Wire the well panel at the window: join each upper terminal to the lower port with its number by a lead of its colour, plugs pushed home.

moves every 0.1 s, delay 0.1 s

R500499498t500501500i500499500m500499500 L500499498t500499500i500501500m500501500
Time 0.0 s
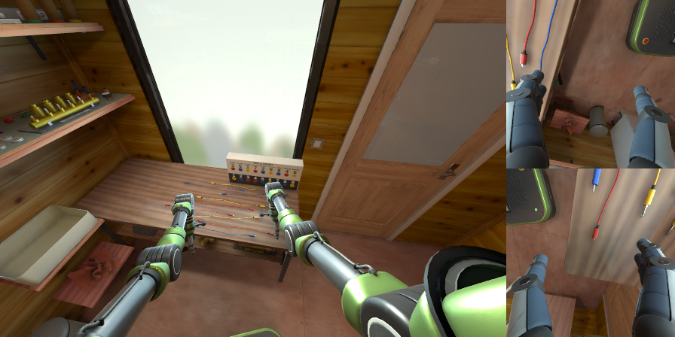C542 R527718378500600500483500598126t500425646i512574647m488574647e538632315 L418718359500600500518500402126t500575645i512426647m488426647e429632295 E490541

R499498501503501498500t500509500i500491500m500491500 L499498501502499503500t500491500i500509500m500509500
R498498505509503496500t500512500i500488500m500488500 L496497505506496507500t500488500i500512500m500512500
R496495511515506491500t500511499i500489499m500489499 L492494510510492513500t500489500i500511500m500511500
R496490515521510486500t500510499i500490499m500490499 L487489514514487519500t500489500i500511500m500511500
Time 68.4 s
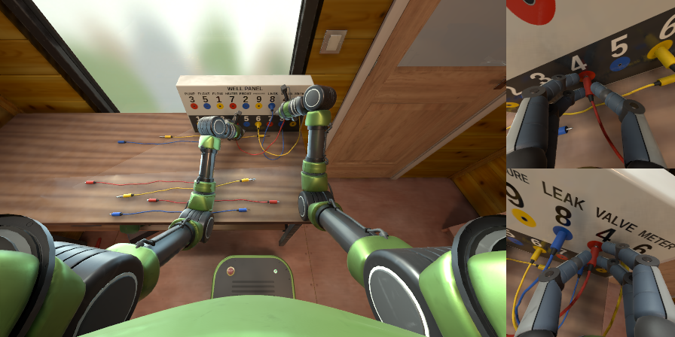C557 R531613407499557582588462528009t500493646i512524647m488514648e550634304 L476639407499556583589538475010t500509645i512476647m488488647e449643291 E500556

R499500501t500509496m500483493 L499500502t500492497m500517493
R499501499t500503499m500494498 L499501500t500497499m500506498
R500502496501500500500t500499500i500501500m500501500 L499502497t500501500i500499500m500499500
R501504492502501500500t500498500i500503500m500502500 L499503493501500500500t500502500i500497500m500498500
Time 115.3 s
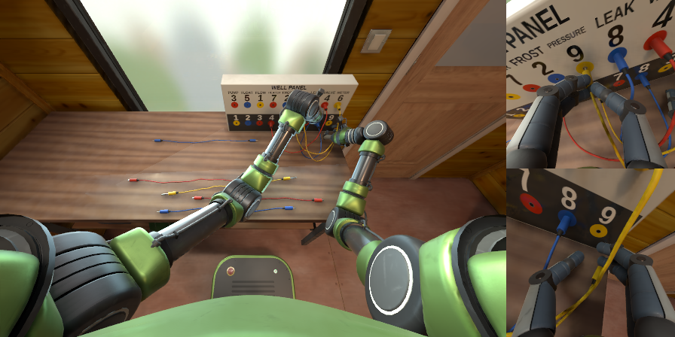C557 R592641401500555584589462524018t500482646i512517647m488517646e573641289 L550614405500555584589538476000t500509644i512492646m488494646e487619303 E500556

L501500519t500480489
L501500513
L501500512t500482491i500517493m500514493
L501500511t500486494i500513495m500511495
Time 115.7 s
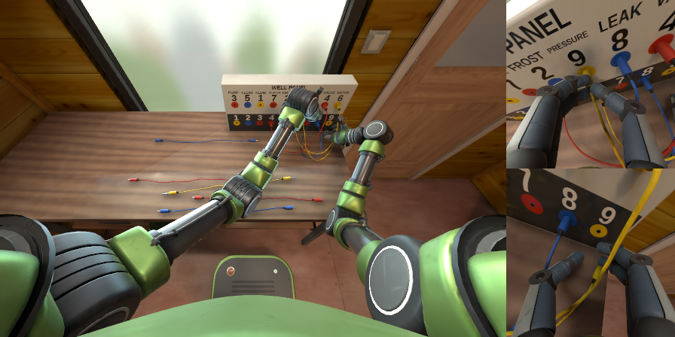C556 R592640402500555584589462524018t500482646i512517647m488517646e573641290 L550614408499555584589538476000t500508644i512492646m488494646e488617306 E500556

L501500506t500490496i500510497m500508497
L501500501t500494498i500507498m500505498
L501500498t500497499i500505499m500503499
L501500496
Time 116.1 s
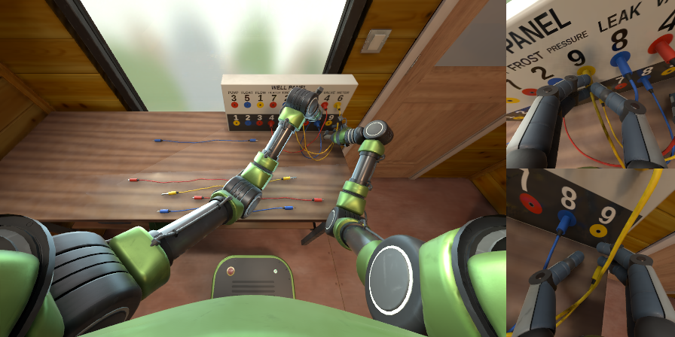C557 R592641401500555584589462524018t500482646i512517647m488517646e573641289 L550614407499555584589538476000t500509644i512491646m488493646e488617305 E500556

hold
Lt500496499
Lt500495498i500507497m500505498
Lt500494498i500508497m500506498
Lt500494497m500507497
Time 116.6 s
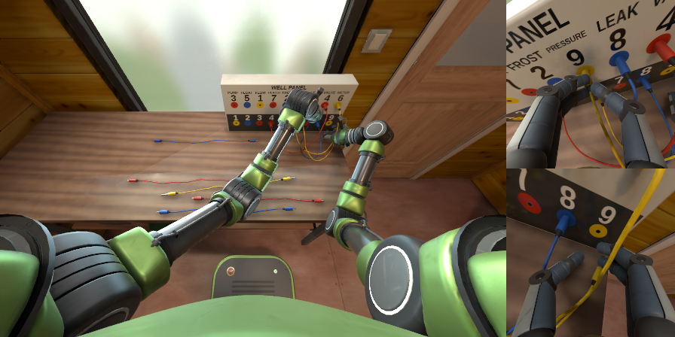C557 R592641401500555584589462524018t500482646i512517647m488517646e573641288 L550614406500554584589538475000t500508644i512490647m488492647e487618303 E500556

Lt500493497i500509496
Rt500495500i500505500m500505500 Lt500495498i500507497m500506497
R501500498500502500500 Lt500503500i500499499m500498499
R502502498500503500500 L500500496t500512501i500491499m500489500
R505505497500506500500m500502500 L500499494t500515501i500488500m500486500
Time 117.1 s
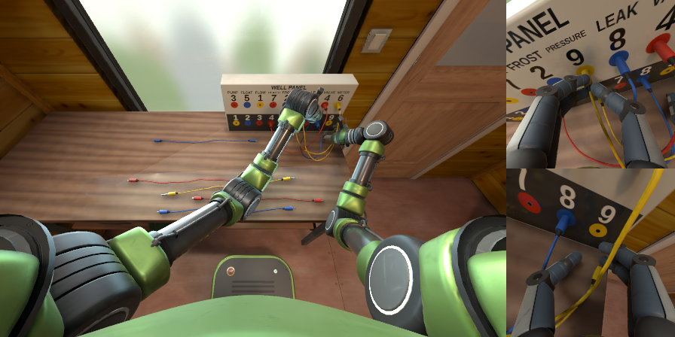C557 R592641400501555584590462524026t500478646i512521647m488521647e573641288 L550614405500554584589538475002t500510644i512489647m488491646e487618303 E500556

R506507496500507499500 L498495488i500489500m500488500
R508508496500509499500 L496488479501500499500
R509509496501510500500 L488484466502499499500m500498500
R509510495501511500500 L475481453503496498500i500499500
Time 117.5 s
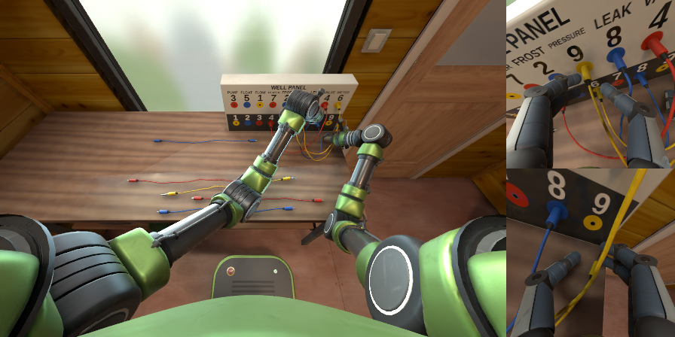C557 R594644400508555583591462516028t500477646i512522647m488522647e571642285 L549612401501554584589538475028t500523645i512478646m488478646e487620302 E500556

R509509495500510500500 L459487446503492497500
R507507496500509500500 L444497446503488497500
R506506497500507500500 L433509452502484497500
L428519459501482498500
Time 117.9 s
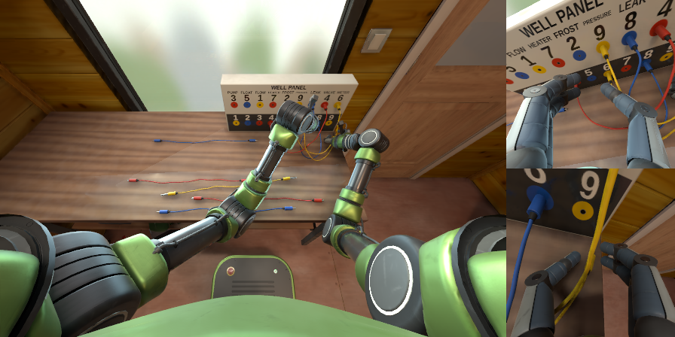C557 R597647399517555582592462506028t500477646i512522647m488522647e570644283 L536609386495551586592536484029t500524645i512478646m488478646e482630293 E500556

R502502498 L425526464500480499500
L424529467499480500500
R500500499500501500500 L424531468498479500500
L424531468498479500500
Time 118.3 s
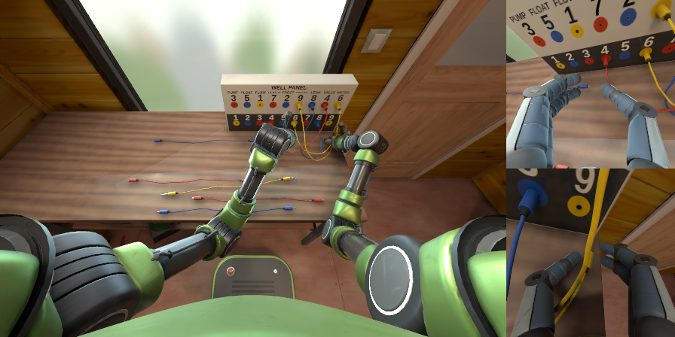C557 R599648398519555582593462504028t500477646i512522647m488522647e570645282 L513617374479551583594534503029t500524645i512478646m488478646e471642281 E500556

L425531468497478501500
L425530467497477501500
L426528466497477502500
L427526466497477502500
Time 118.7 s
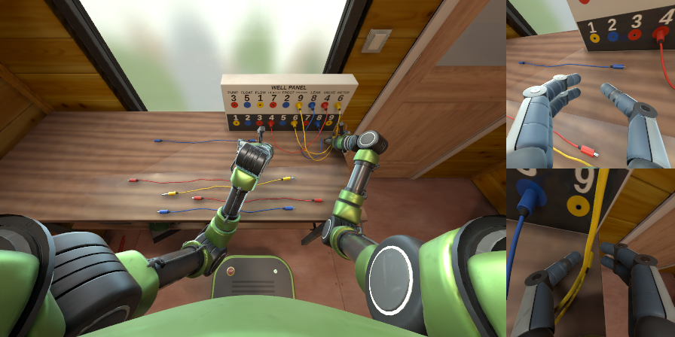C557 R599648398519555582593462503028t500477646i512522647m488522647e570645282 L489627364460554574591535523029t500524645i512478646m488478646e460649270 E500556

L434521469498479502500
L446516476498482502500
L463510484499487501500
L480505492
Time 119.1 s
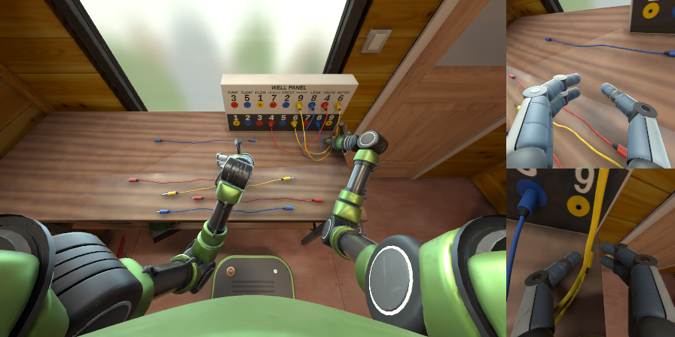C557 R599648399519555582593462503028t500477646i512522647m488522647e570645282 L469633355444554562583538541029t500524645i512478646m488478646e450653259 E500556

R500499499
L497500499
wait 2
R499504499t500504500i500496500m500496500
R499509499t500507498i500495499m500496499
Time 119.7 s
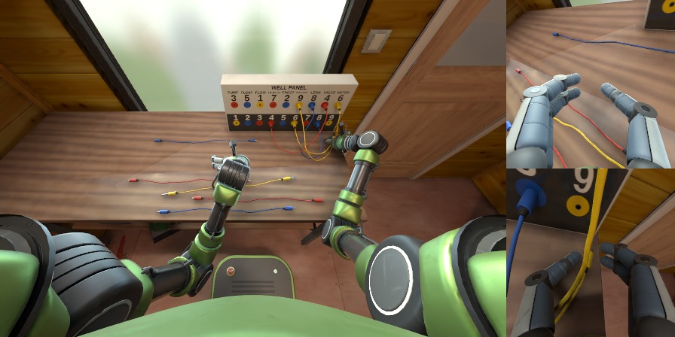C557 R599648398519555582593462503028t500477646i512522647m488522647e570645282 L465634354441555560581538545029t500524645i512478646m488478646e449653257 E500556

R500513499t500503500i500497500m500497500
R500514499t500507498i500495499m500495499
Rt500499500i500500501m500500501
R499505499i500501500
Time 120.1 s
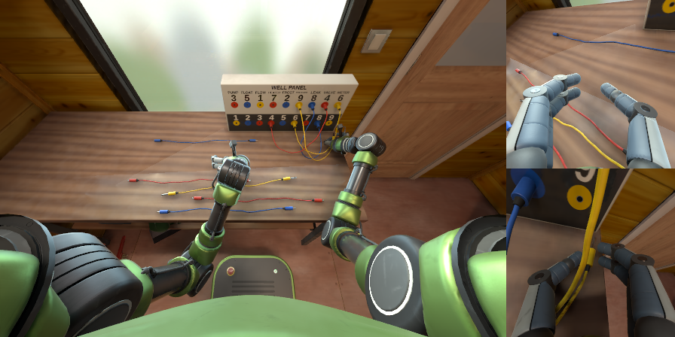C557 R599651398519555582593462503018t500482645i512518646m488518646e569645281 L465634354441554560581538545029t500524645i512478646m488478646e449653257 E500556

Rt500496501
Rt500496502
Rt500495502
hold
Rt500499501i500506500m500484496
Rt500517496
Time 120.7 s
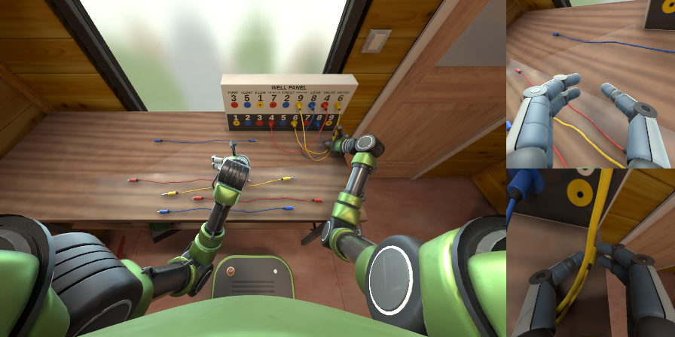C557 R599652399519554582593462503017t500484645i512518646m488518647e569646281 L465634354441554560581538545029t500524645i512478646m488478646e449653257 E500556

Rt500519496
Rt500516496m500488496
R500500500m500481492
Rt500509496m500478490
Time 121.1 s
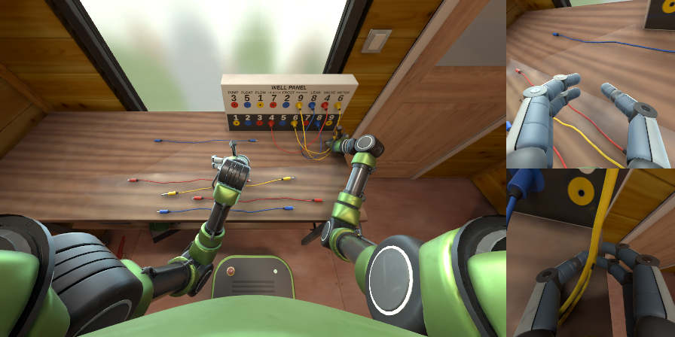C557 R599653398519555582593462503009t500492645i512524646m488514647e569646280 L465634354441555560581538545029t500524645i512478646m488478646e449653257 E500556

hold
Rm500479491
Rt500509496
hold
hold
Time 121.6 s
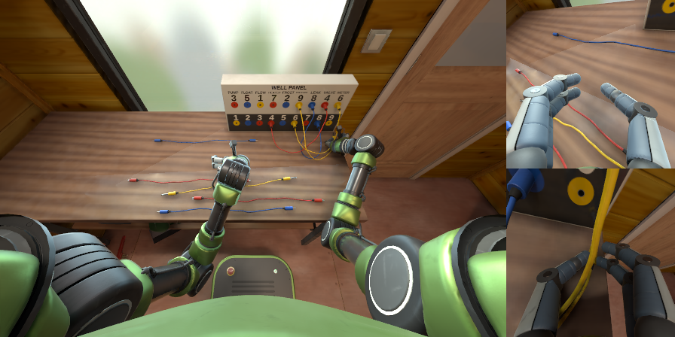C557 R599653399519555582593462503010t500492645i512524646m488513647e569646281 L465634354441554560581538545029t500524645i512478646m488478646e449653257 E500556

R499495499
R499489499500499499500
R496480499500496499500
R492473499500493500500
R488471498500490500500
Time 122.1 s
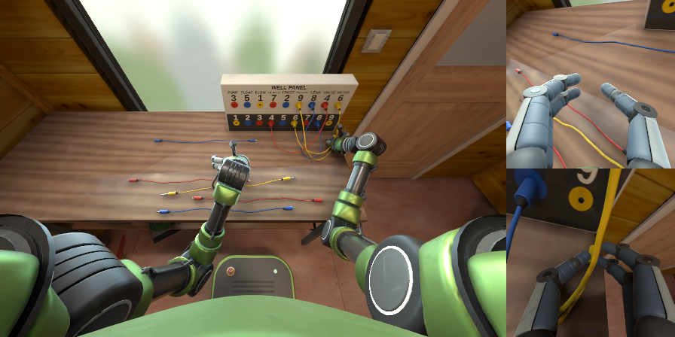C557 R598649398518555582592462505010t500492645i512524646m488513647e569645281 L465634354441555560581538545029t500524645i512478646m488478646e449653257 E500556

R486472497500488500500
R485477497500487500500
R486482497500487500500
R488488498501490500500
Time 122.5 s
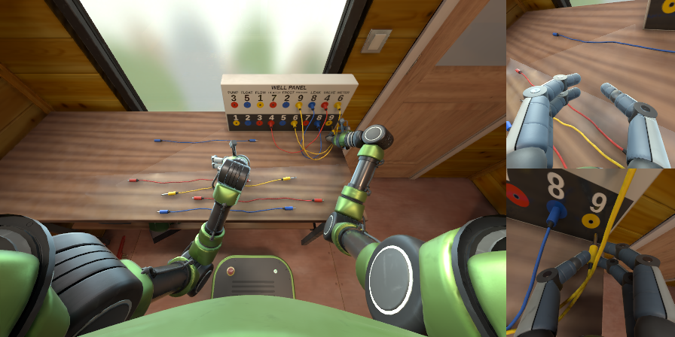C557 R594641398507555583591462517010t500492645i512524646m488513647e571643285 L465634354441554560581538545029t500524645i512478646m488478646e449653257 E500556

R492493499500493500500
R495497499500496500500
hold
hold
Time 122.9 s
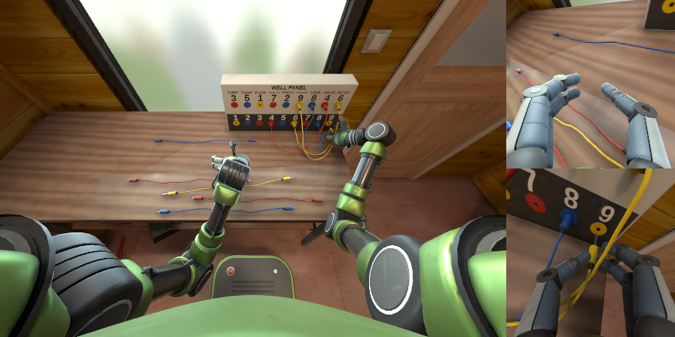C557 R591639398501555584589462524010t500492645i512524646m488513647e572642286 L465634354441554560581538545029t500524645i512478646m488478646e449653257 E500556

hold
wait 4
R499498503499503500500
R500498506498505500500
R500499509498505500500
